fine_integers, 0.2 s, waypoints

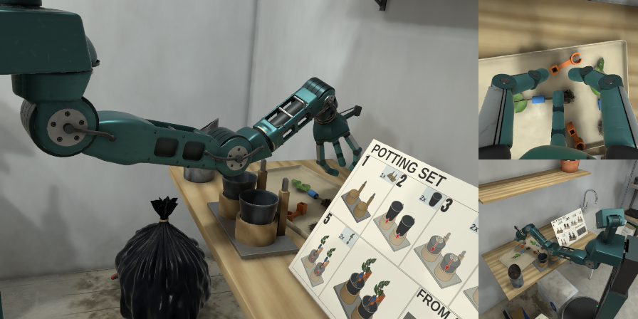R 775 -127 986, 36 -26 -90, -76 -64 -12, 34, tips 0 -25 152, 22 13 152, -22 13 152. Base. Camera -228 -717 1367, 68 66 -32, 71 -70 7
77491,-12739,98605,26860,-13025,6872,3356,0,-2461,15212,2204,1273,15242,-2180,1259,15216,0,0,0

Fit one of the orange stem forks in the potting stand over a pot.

77615,-12696,97264,27215,-14430,6315,3382,0,-2469,15211,2206,1258,15235,-2210,1287,15196,-1,0,-2
